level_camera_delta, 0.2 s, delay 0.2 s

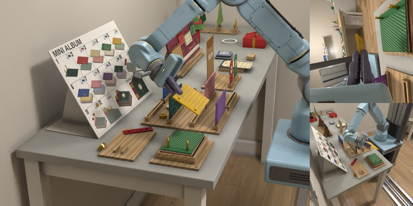R 53 530 1375, 48 40 -78, -49 86 14, 3. Camera 683, -1 38 93, 100 2 0

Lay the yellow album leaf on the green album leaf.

R474535449488499468497
